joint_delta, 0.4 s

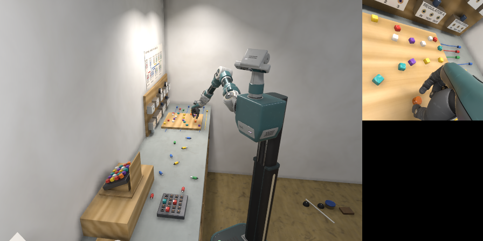R joints 50 120 -125 72 28 9 115, -19 -791 81, 0 1 -100, 28 -96 -1, 12, tips 15 28 124, 15 66 125, 6 44 74, -10 40 66, -22 39 59. Torso joints 778. Base. Camera 907 940 866, -38 -84 -39, -91 42 0

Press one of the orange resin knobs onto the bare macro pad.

R543458431434529503521501t500500500i500500500m500500500r500500499l500500500 B500500500
